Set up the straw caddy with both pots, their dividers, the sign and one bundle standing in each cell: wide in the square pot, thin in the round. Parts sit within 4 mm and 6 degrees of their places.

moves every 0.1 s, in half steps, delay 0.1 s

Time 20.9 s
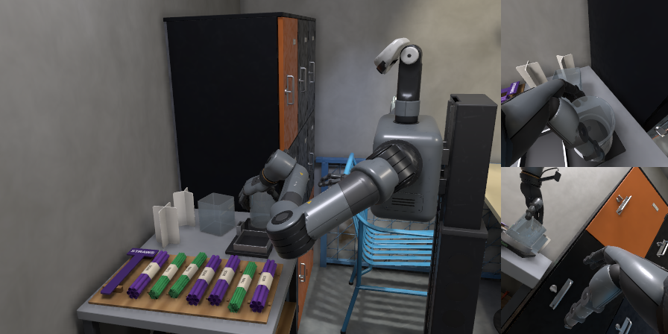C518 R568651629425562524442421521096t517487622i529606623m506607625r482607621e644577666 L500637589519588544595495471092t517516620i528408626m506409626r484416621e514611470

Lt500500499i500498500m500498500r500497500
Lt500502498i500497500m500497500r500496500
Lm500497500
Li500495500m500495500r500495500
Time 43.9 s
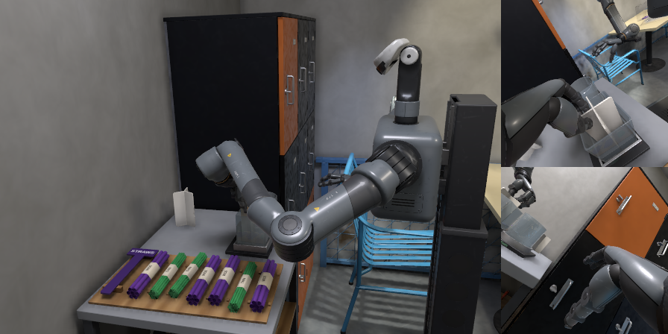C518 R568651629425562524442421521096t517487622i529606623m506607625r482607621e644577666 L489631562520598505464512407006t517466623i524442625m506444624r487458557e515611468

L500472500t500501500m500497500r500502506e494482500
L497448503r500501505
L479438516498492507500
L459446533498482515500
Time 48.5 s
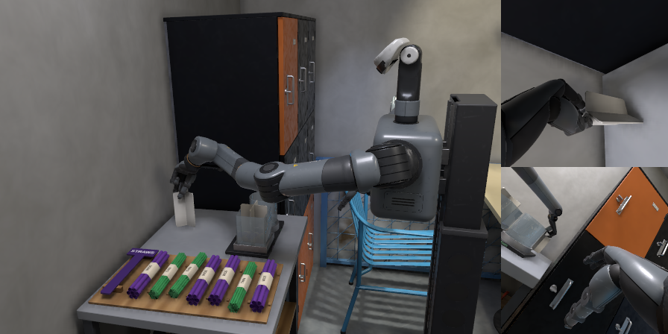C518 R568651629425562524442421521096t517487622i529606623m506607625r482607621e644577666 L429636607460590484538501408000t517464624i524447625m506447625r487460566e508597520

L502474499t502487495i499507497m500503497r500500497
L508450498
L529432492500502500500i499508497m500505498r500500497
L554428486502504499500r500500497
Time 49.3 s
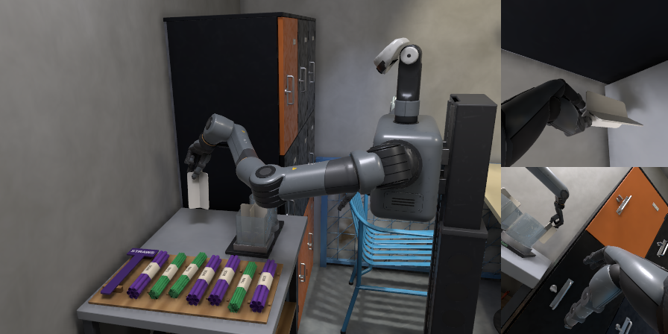C518 R568651629425562524442421521096t517487622i529606623m506607625r482607621e644577666 L446615602459590488534503406000t517462623i524447625m506447624r487460560e505595507

L593454476502506499500t501488496r500499498e497496449
L595456475502504499500
L594458473502504499500
L594460473502506499500r500499499
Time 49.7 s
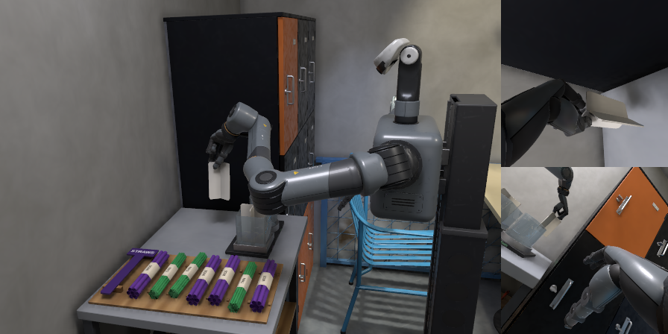C518 R568651629425562524442421521096t517487622i529606623m506607625r482607621e644577666 L465605597457590492530505405000t517462623i524447625m506447624r487459558e504595496

L597462475502506499500
L597466475502506499500
L597474475501506498500r500499499
L593486476501504498500
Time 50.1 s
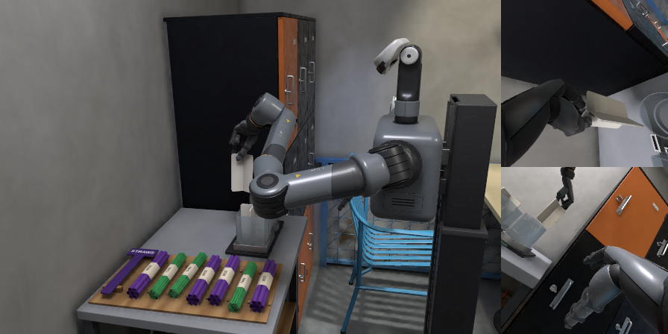C518 R568651629425562524442421521096t517487622i529606623m506607625r482607621e644577666 L485597592456590495526508404000t517462623i524447625m506447624r487458557e504595491

L570512482
L541532489500502500500
L517528495
hold
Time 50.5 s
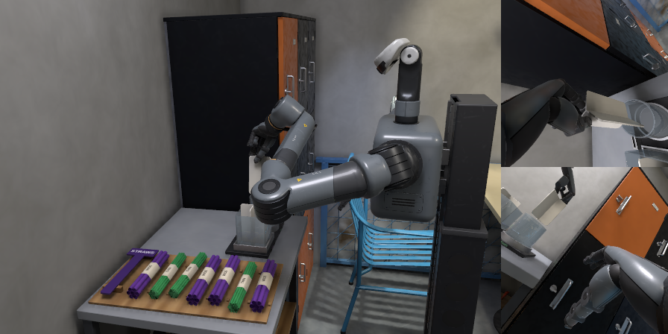C518 R568651629425562524442421521096t517487622i529606623m506607625r482607621e644577666 L498600588456590497524509403000t517462623i524447625m506447624r486457556e505597488

L500502500499500498500
hold
hold
hold
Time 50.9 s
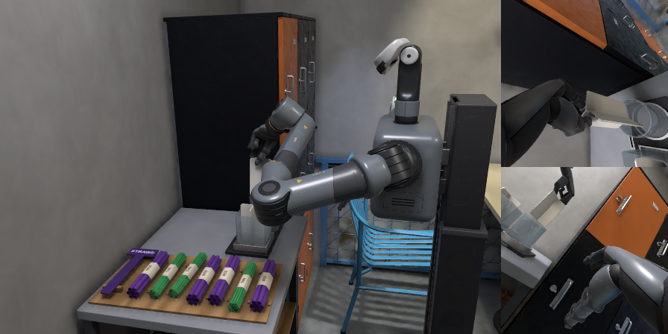C518 R568651629425562524442421521096t517487622i529606623m506607625r482607621e644577666 L498601588457590497524508403000t517462623i524447625m506447624r486457556e505598487

L501500502501502498500
L501502502503504495500
L501504502503504495500
L499506502501504496500
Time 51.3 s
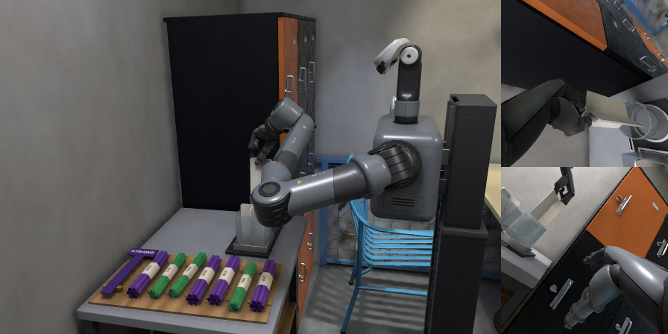C518 R568651629425562524442421521096t517487622i529606623m506607625r482607621e644577666 L498601589459591499523509403000t517462623i524447625m506447624r486457556e506599487

L501510502
L500518500501500498500
L500526500
L499534498
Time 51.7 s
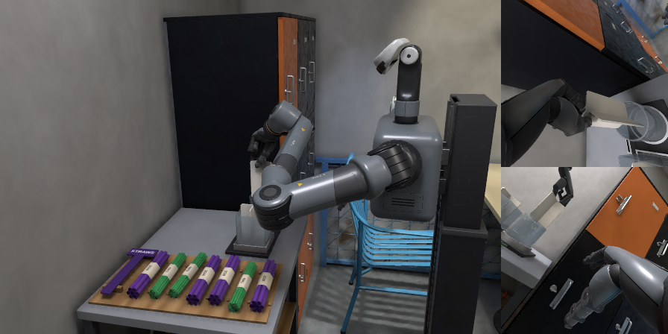C518 R568651629425562524442421521096t517487622i529606623m506607625r482607621e644577666 L498604589461592500522509403000t517462623i524447625m506447624r486457556e506600486

L499554498
L500572500
L502586499
L500584500e517534479
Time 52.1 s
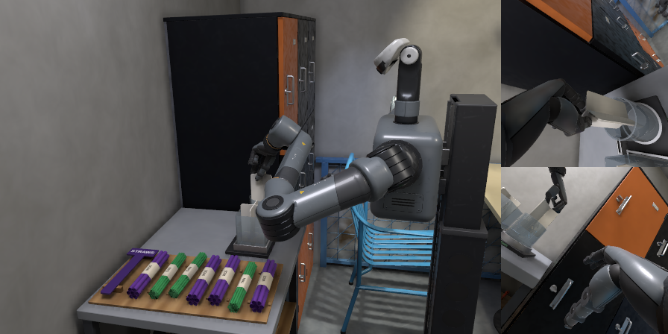C518 R568651629425562524442421521096t517487622i529606623m506607625r482607621e644577666 L498617589461592500522509403000t517462623i524447625m506447624r486457556e508606483

L500572500e514524484
L500550500
L502526499
hold
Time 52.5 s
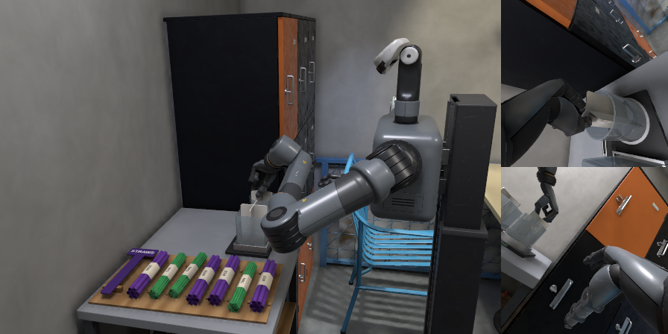C518 R568651629425562524442421521096t517487622i529606623m506607625r482607621e644577666 L498631589461592500522509403000t517462623i524447625m506447624r486457556e512612480

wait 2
L500500500t502491498i500506498m500503499
L500502500t501497499i500502499m500501499
Lt500501500i500499500m500499500
Lt500501500i500499500m500499500
Lt500502500i500498500m500498500
Lt500502500i500498500m500497500
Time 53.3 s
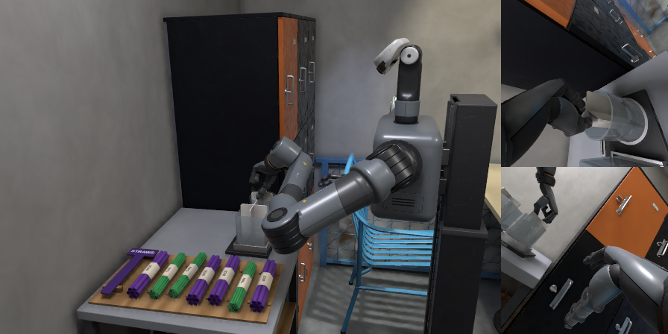C518 R568651629425562524442421521096t517487622i529606623m506607625r482607621e644577666 L498631589460592500522509403001t517464623i524446625m506446624r486457556e512613479

Lt500506500i501493500m500493500r500501502
L500498500t500506500i501492500m500493500r500501505
L500488500t500503500r500502506
L500476500t500501500r500502506
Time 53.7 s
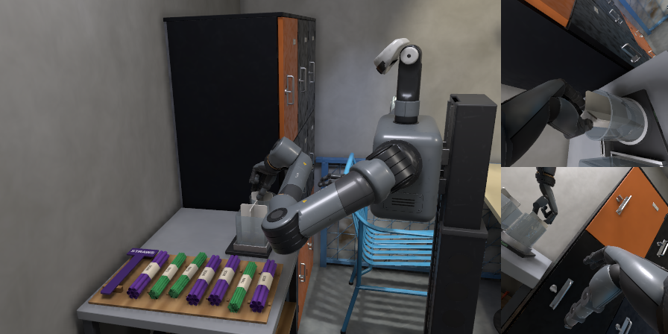C518 R568651629425562524442421521096t517487622i529606623m506607625r482607621e644577666 L498631589461592500522509403012t516468623i525440625m506440624r487458558e512613479

L500466500r500501505
L500464500r500500504
L500478500
L500492500
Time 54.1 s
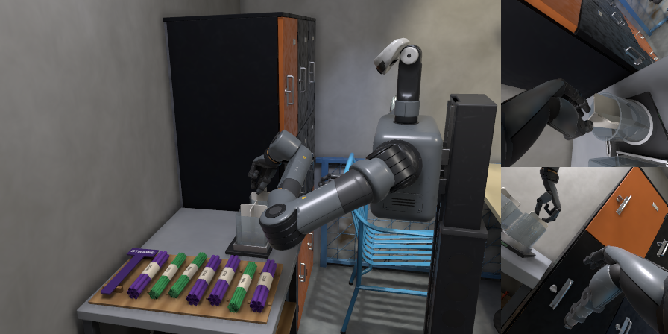C518 R568651629425562524442421521096t517487622i529606623m506607625r482607621e644577666 L498625589461592500522509403016t516469623i525437625m506437624r487460565e511610481

hold
hold
L485486491500498500500t500503501i500497500m500496501
L466472482501494498500t500509501i501491500m500491501
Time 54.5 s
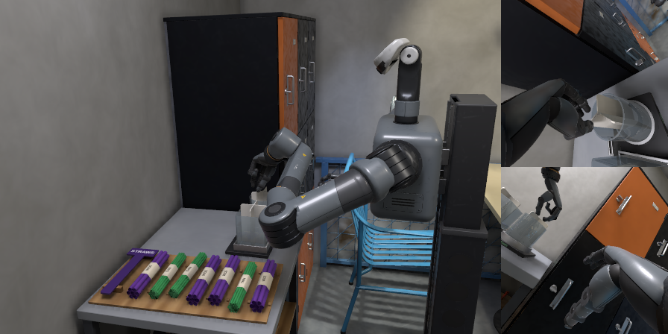C518 R568651629425562524442421521096t517487622i529606623m506607625r482607621e644577666 L498624589461592500522509403016t516469623i525437625m506437624r487460566e510610481

L442468470503484495500t500510500i501490500m500490500
L425476460505476495500
L413490452506472492500
L408504448508468490500
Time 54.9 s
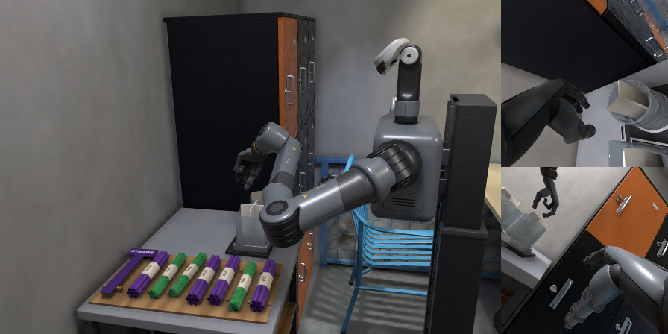C518 R568651629425562524442421521096t517487622i529606623m506607625r482607621e644577666 L485618582464593497535511407035t516479624i526427625m506427624r487460566e510607477

L405514446508468492500
L406520448506468492500
L406524450506468492500
L409526452506468492500
